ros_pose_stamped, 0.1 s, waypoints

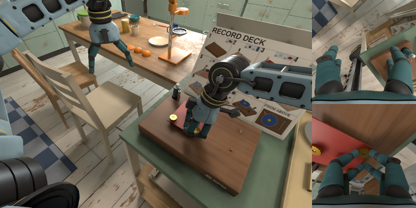R 433 65 83, -7 19 -98, -95 -32 0, 18, tips 19 -17 131, 19 17 131, -19 8 128, -19 -6 128. L 468 380 214, -1 0 -100, 71 -70 -1, 112, tips 19 66 131, 19 -66 131, -19 -66 131, -19 66 131. Base. Camera 127 38 492, 62 31 -72, 45 -89 0
right_pose: {position: {x: 0.4331, y: 0.0653, z: 0.0830}, orientation: {x: -0.807, y: 0.581, z: 0.084, w: 0.059}}
right_gripper: {position: 0.0183}
right_thumb: {thumb_x: 0.0187, thumb_y: -0.0171, thumb_z: 0.1315}
right_index: {index_x: 0.0186, index_y: 0.0173, index_z: 0.1311}
right_middle: {middle_x: -0.0186, middle_y: 0.0080, middle_z: 0.1278}
right_ring: {ring_x: -0.0186, ring_y: -0.0060, ring_z: 0.1277}
left_pose: {position: {x: 0.4685, y: 0.3797, z: 0.2140}, orientation: {x: -0.923, y: -0.385, z: 0.002, w: 0.003}}
left_gripper: {position: 0.1117}
left_thumb: {thumb_x: 0.0186, thumb_y: 0.0661, thumb_z: 0.1310}
left_index: {index_x: 0.0186, index_y: -0.0661, index_z: 0.1310}
left_middle: {middle_x: -0.0186, middle_y: -0.0661, middle_z: 0.1310}
left_ring: {ring_x: -0.0186, ring_y: 0.0661, ring_z: 0.1310}
base: {forward: 0.0000, left: 0.0000, turn_left: 0.000}

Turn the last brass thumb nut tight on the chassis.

right_pose: {position: {x: 0.4362, y: 0.0664, z: 0.0829}, orientation: {x: -0.707, y: 0.700, z: 0.073, w: 0.071}}
right_gripper: {position: 0.0039}
right_thumb: {thumb_x: 0.0188, thumb_y: -0.0080, thumb_z: 0.1285}
right_index: {index_x: 0.0186, index_y: 0.0050, index_z: 0.1271}
right_middle: {middle_x: -0.0186, middle_y: 0.0061, middle_z: 0.1270}
right_ring: {ring_x: -0.0186, ring_y: -0.0041, ring_z: 0.1269}
left_pose: {position: {x: 0.4680, y: 0.3800, z: 0.2145}, orientation: {x: -0.923, y: -0.385, z: 0.001, w: 0.005}}
left_index: {index_x: 0.0186, index_y: -0.0662, index_z: 0.1310}
base: {forward: 0.0000, left: -0.0003, turn_left: 0.000}
